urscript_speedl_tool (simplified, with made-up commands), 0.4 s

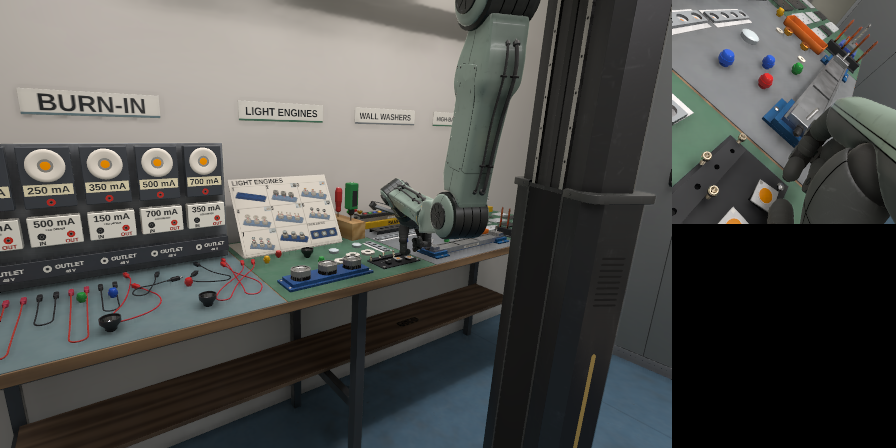R 266 404 1225, 3 100 3, 75 -4 66, 10, tips 22 36 129, 24 77 131, 8 52 90, -13 49 79. Base. Camera 1233, 0 24 97, 100 -2 0

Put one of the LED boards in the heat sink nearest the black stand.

speedl(in_tool([0.016, 0.000, 0.025, 0.04, 0.01, 0.01]), a=5)
rq_move(233)
set_thumb([0.000, 0.000, 0.000])
set_index([0.000, 0.000, 0.000])
set_middle([0.000, 0.000, 0.000])
set_ring([0.000, 0.000, 0.000])
set_base([0.000, 0.000, 0.000])
